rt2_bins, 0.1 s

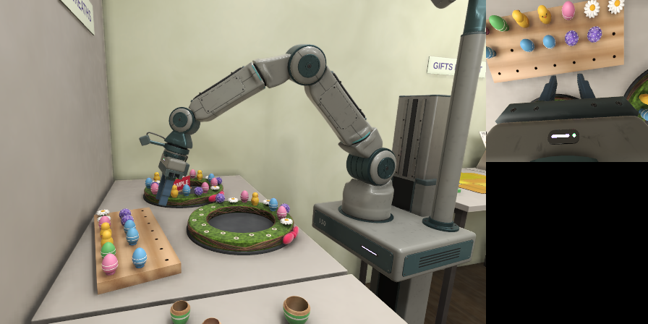R 680 -132 103, 30 1 -95, 5 -100 0, 40. Base. Camera 753 641 358, -37 -91 -19, -93 37 3

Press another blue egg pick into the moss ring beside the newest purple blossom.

0 143 135 127 128 129 132 162 128 128 128
